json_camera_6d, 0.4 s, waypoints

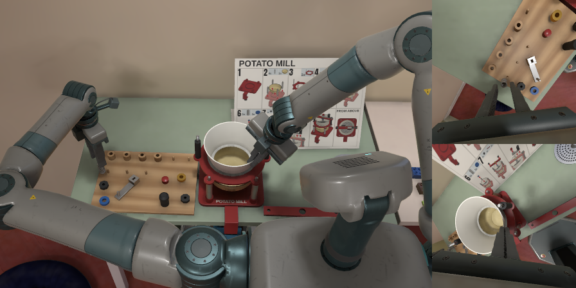R 104 47 1223, -24 44 86, 66 73 -18, 2. L -358 44 1340, -2 65 76, 63 60 -50, 34. Base. Camera 1131, 1 -65 -76
{"right": {"position": [0.104, 0.047, 1.223], "rotation": [0.710, -0.526, 0.469, 0.660, 0.728, -0.184], "gripper": 0.002}, "left": {"position": [-0.358, 0.044, 1.340], "rotation": [0.778, -0.470, 0.418, 0.629, 0.597, -0.498], "gripper": 0.034}, "base": [0.000, 0.000, 0.000]}

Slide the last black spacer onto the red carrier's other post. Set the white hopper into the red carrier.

{"right": {"position": [0.104, 0.047, 1.223], "rotation": [0.709, -0.529, 0.466, 0.664, 0.724, -0.187], "gripper": 0.026}, "left": {"position": [-0.358, 0.044, 1.340], "rotation": [0.772, -0.477, 0.420, 0.636, 0.591, -0.497], "gripper": 0.034}, "base": [0.000, 0.000, 0.000]}
